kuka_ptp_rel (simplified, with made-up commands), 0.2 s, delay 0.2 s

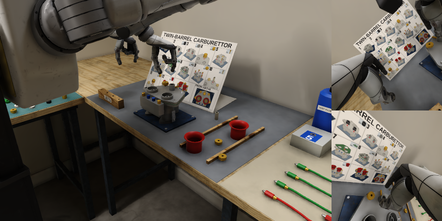R joints 96 34 -99 125 67 -103 145, 555 -56 182, -2 -14 -99, 81 -59 6, 20, tips 14 25 134, 17 76 136, 7 47 80, -11 43 71. L joints 103 66 -128 137 25 -47 107, 551 168 179, -1 -1 -100, -96 27 1, 36, tips 13 -15 134, 16 -87 135, 7 -47 80, -11 -43 71. Torso joints 766. Base. Camera -259 -762 537, 67 59 -45, 65 -76 -2

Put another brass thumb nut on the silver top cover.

R: PTP_REL {A1 -0.02, A2 -1.00, A3 0.00, A4 -1.66, A5 0.27, A6 0.19, A7 -0.82}
R: GRIP(20.4)
L: PTP_REL {A1 -0.54, A2 0.51, A3 -0.16, A4 -1.08, A5 -0.17, A6 1.47, A7 -0.63}
L: GRIP(36.6)
SET_base({forward -39.2, left -22.8, turn_left -3.28})
